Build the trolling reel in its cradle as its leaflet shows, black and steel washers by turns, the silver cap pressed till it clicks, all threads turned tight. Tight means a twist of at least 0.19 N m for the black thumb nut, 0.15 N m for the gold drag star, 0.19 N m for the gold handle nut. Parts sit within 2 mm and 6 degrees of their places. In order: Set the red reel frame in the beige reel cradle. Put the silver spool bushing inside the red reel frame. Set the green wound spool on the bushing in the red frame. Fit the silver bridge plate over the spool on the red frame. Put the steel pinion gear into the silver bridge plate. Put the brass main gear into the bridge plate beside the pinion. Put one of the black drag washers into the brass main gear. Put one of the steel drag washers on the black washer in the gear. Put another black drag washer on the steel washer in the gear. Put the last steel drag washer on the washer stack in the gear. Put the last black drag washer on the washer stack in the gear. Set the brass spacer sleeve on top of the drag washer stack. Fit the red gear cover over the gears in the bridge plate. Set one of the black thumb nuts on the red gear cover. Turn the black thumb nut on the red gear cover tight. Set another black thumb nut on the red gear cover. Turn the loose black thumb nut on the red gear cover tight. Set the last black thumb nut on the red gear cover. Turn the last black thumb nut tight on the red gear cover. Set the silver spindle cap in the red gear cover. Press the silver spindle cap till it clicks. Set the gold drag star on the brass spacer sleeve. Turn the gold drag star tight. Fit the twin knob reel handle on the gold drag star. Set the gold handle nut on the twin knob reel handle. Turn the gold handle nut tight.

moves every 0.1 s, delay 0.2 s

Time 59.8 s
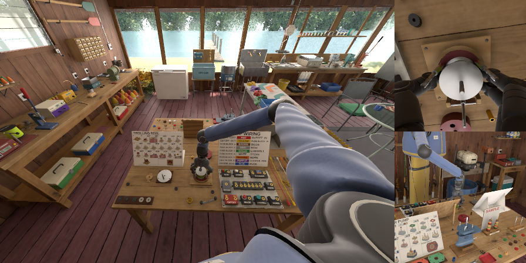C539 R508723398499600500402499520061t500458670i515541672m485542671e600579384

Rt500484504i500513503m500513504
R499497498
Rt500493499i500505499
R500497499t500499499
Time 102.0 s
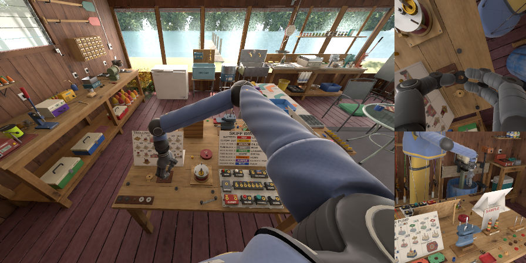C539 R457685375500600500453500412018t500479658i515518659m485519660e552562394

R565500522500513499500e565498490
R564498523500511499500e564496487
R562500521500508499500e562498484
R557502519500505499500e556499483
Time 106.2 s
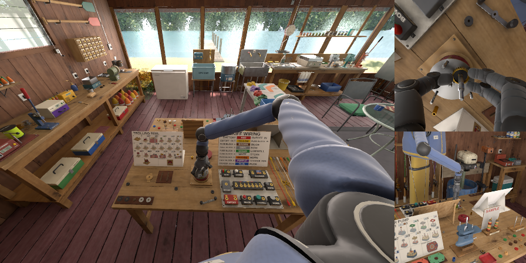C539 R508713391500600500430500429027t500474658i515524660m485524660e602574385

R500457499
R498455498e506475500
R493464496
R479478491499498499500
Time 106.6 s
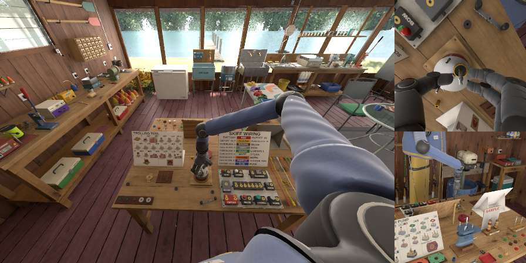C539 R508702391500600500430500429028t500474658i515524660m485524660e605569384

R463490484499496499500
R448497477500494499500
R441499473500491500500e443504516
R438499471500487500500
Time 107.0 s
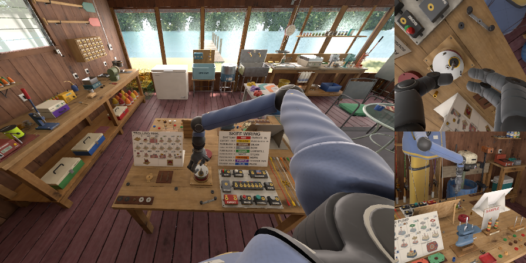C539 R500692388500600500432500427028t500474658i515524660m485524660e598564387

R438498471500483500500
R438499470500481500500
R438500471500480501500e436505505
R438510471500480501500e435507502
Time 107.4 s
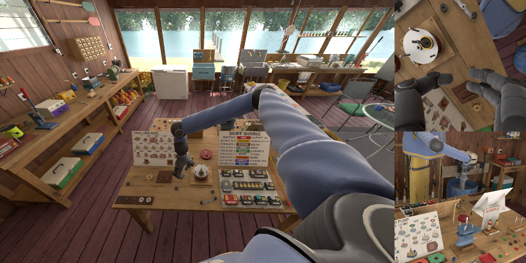C539 R476692377501600500446500416028t500474658i515524660m485524660e573565393

R438522472500481501500
R438535471500483501500
R438542471501485501500
R440546472501488501500e434535483
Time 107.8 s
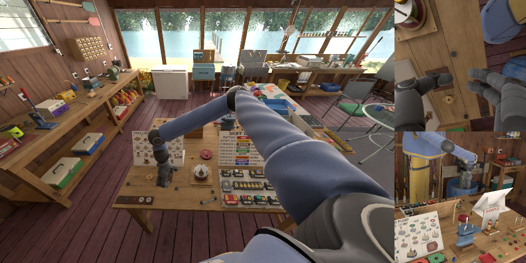C539 R451697365500600500472500404028t500474658i515525660m485524660e544569393

R443545474501492501500e439533480
R457535480501495501500e455527482
R473522486
R489510494501499501500
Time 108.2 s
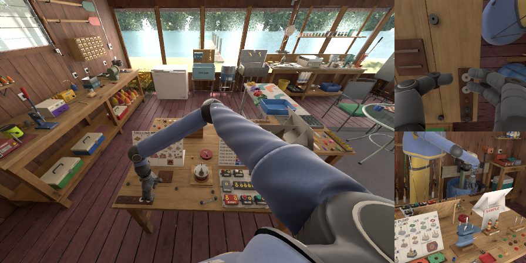C539 R426715354501600500490500401028t500474658i515525660m485524660e517582386

R497503498
hold
hold
hold
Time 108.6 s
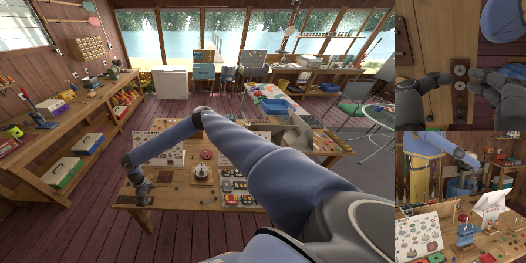C539 R419722350500600500492500400028t500474658i515525660m485524660e509588383

R500506499
R500513500
R501518500
R501519500
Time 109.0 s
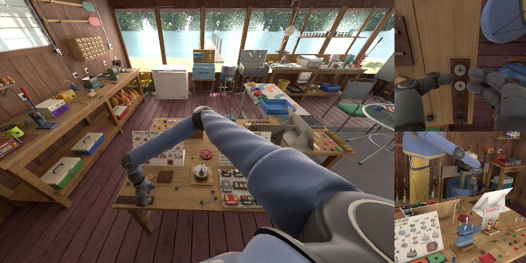C539 R419723351500600500492500400028t500474658i515525660m485524660e509588383

R501516499
R499511499t500505500i500496500m500495500
R499505498t500506500i500495500
R499502498i500495500m500495500
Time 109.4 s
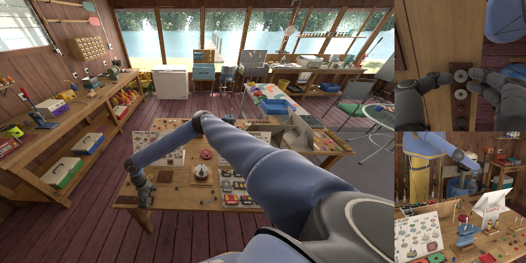C539 R420731351500600500492500400028t500474658i515525660m485524660e509593381

Rt500498500i500495500m500499500
Rt500501499i500498499m500497499
Ri500500499
Rt500503499i500499499m500497499
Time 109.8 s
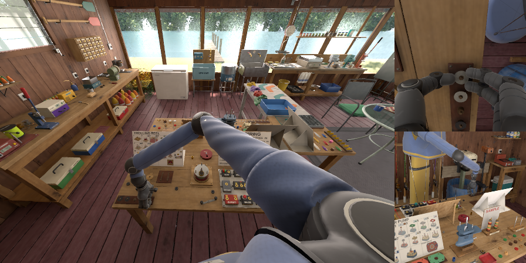C539 R419732351500600500492500400019t500478658i515519660m485520660e509595381

Rt500503499
hold
R500498499
R500493499
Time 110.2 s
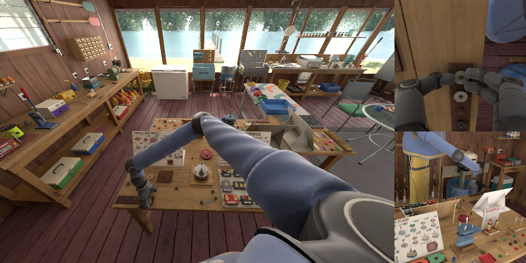C539 R419732351500600500492500400018t500479658i515519660m485519660e509595381

R500484499t500503499m500497499
R504469501e506479508
R511455505499501500500e515470513
R527447513499503500500e533465518
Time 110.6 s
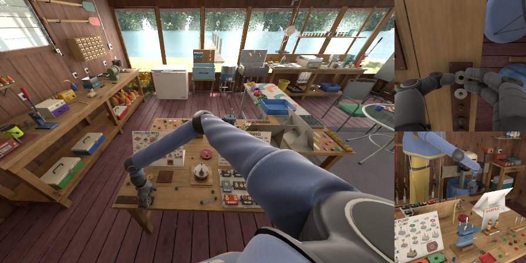C539 R420728351500600500492500400017t500479658i515519660m485519660e509593381

R542446519500505500500e548464520
R554446525500508499500e559464519
R558447526499511499500e566465516
R559450528499515499500i500498500e569465512
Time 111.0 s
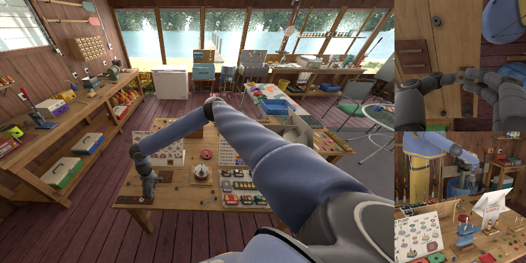C539 R433707357499600501487501401017t500479659i515519660m485519660e523579389

R559456528499518499500
R559470527499519498500
R560485527499520498500
R560495527500520499500e564497494
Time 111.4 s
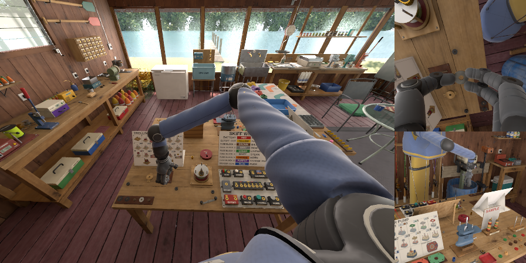C539 R456688369499600500465500406017t500479659i515518660m485519660e550565394

R560498527500519499500t500503498m500497499e564496492
R559499527500516499500e562495489
R559500526500514499500e560499486
R555499525500511499500e557498484
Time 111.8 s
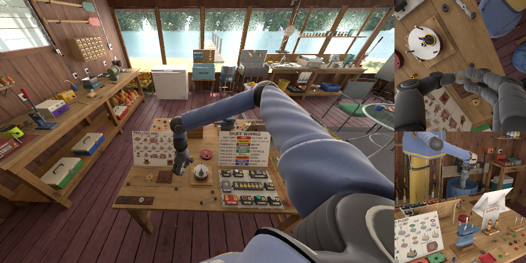C539 R481685381499600500441500419017t500479658i515518660m485519660e577560392

R550504521500507499500e547501485
R535506516500504499500e532501489
R520510509e519506493
R507508504e508504497
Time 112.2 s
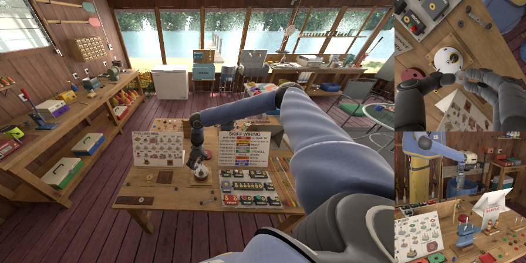C539 R502687392500600500431500428017t500479658i515518660m485519660e599560387

R502508499
R499504498501500500500
R499503498
R500502499
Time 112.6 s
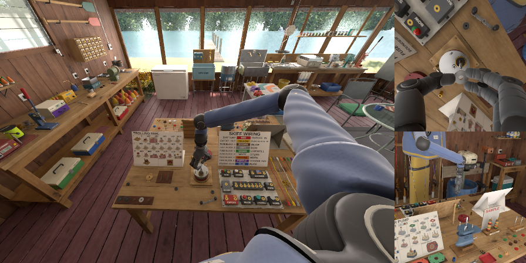C539 R506692393500600499430500429017t500479658i515518660m485519660e604563385

R500501499
hold
hold
hold
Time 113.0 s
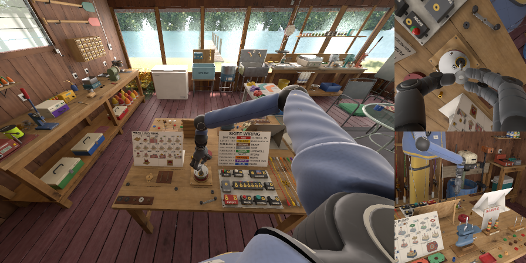C539 R506693393500600500430500429017t500479658i515518660m485519660e604563385

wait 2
R502502496
R504505494
R505505493
R504505494
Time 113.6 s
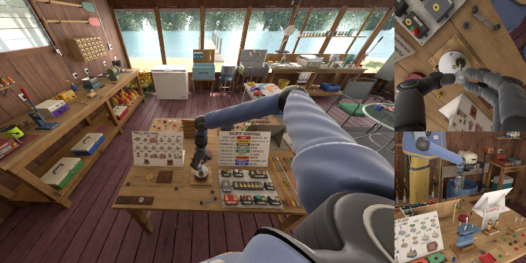C539 R507694393500600500430500429017t500479658i515518660m485519660e604564385

R502508496
R500513498
R500519499
R500524498e497513500
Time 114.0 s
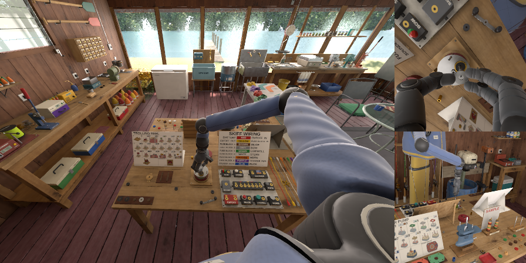C539 R508697391500600500430500429017t500479658i515518660m485519660e605566384

R500526498e496514500
R499523498e495514500
R499519498
R500513498
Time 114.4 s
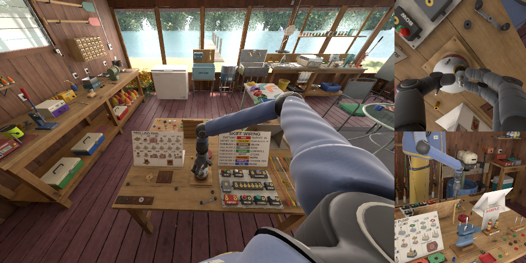C539 R508708391500600500430500429017t500479658i515518660m485519660e603571384

R500506499t500501500i500499500m500499500
R500502499t500499500i500501500m500501500
Rt500498500i500503500m500503500
Rt500496500i500504500m500504500
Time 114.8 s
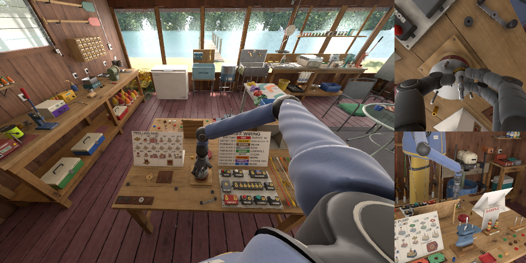C539 R508713391500600500430500429017t500479658i515518660m485519660e602574384

Rt500495500i500505500m500505500
Rt500497500i500504500
hold
R499497498
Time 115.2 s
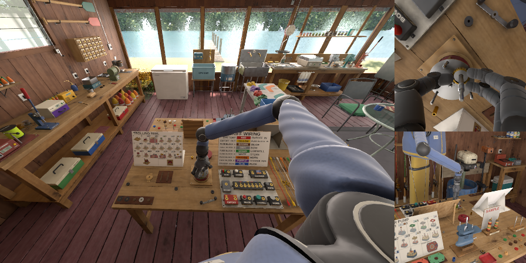C539 R508713391500600500430500429026t500474658i515523660m485523660e602575384

R499490498
R499480499
R499463499
R498453499e507475500
R494457498e501476502
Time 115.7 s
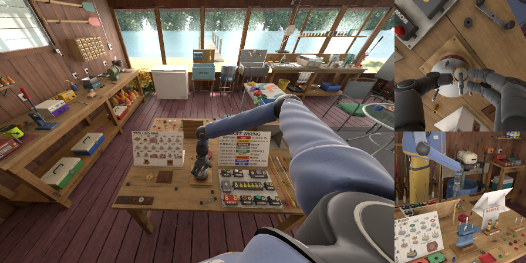C539 R508709391500600500430500429028t500474658i515524660m485524660e603573384

R486471495
R467485490499498499500
R450494485499497499500
R437499481500495500500e441506517
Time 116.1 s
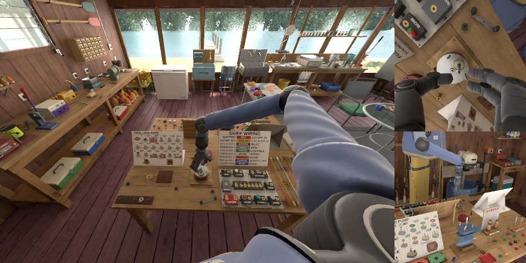C539 R506693390499600500430500429028t500474658i515524660m485524660e604563385

R433499478500493500500e437506515
R432498477500490500500e434504513
R433499477500488500500e433505510
R433498478501486500500e433506506
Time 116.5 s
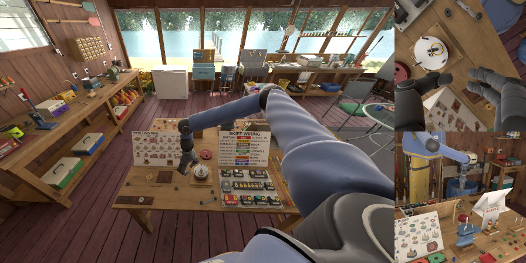C539 R483693383500600500435500424028t500474658i515524660m485524660e581566391

R433498478500485501500e433505502
R432499478500484501500e435503499
R433500478500483501500e434502496
R432499478501483500500
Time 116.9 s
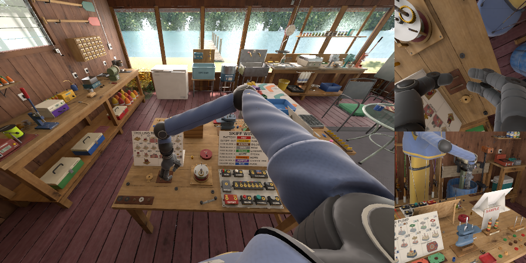C539 R455692374500600500451500413028t500474658i515524660m485524660e552567394

R433501479501484500500
R433511478500486501500
R434524478500487501500
R433538478501489501500e432526473
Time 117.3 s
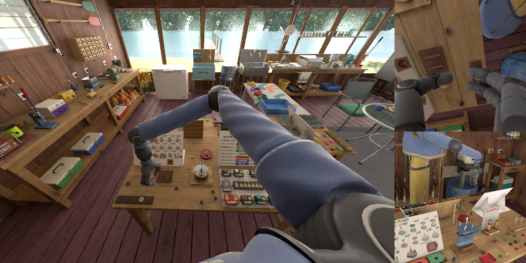C539 R428692366501600500473500404028t500474658i515524660m485524660e523567390

R433546478501491501500e431531467
R436549479501494501500e436534463
R443546481501496501500
R460532487
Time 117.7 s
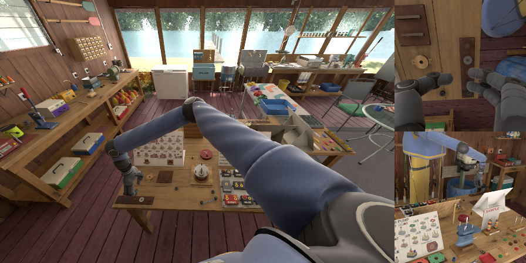C539 R400707357501600499489499401028t500474658i515524660m485524660e495577379

R477518492
R492507498
hold
R502499500
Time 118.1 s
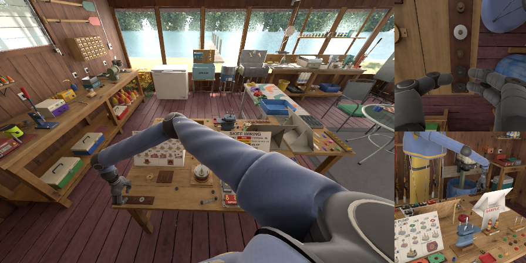C539 R383721351501600499493499400028t500474658i515524660m485524660e478588366

hold
hold
hold
hold
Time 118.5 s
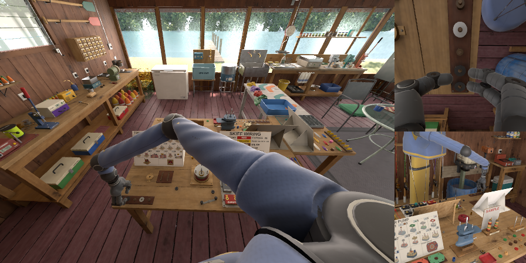C539 R382722351500600500493500400028t500474658i515524660m485524660e477588366

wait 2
R501500500
hold
R500499499
hold
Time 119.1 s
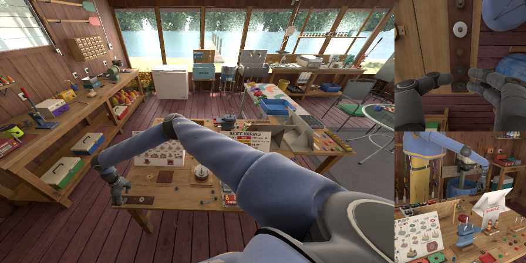C539 R382722351500600500493500400028t500474658i515524660m485524660e478588366

R500500499
R501506499
R501513499
R500518500
R499518500
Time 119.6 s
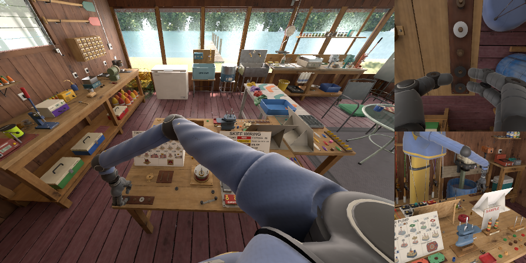C539 R382724351500600500493500400028t500474658i515524660m485524660e478589366

R500515499
R500510498t500507500i500495500m500495500
R500504499
R500501499i500495500m500495500
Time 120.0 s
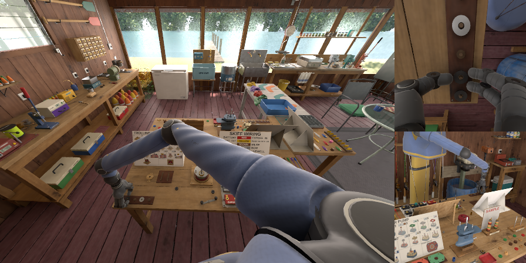C539 R382732352501600500493500400028t500474658i515524660m485524660e477594363

Rt500499500i500500499m500499500
Rt500501499i500499499m500496498
Ri500498499
Rt500502499
hold
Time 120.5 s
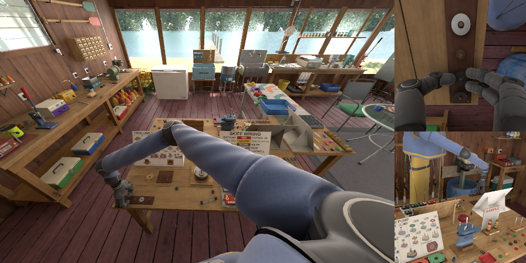C539 R382732352500600500493500400019t500479658i515520659m485521660e476595363

hold
R500493499
R501483500
R506466502e509476513
R515452504
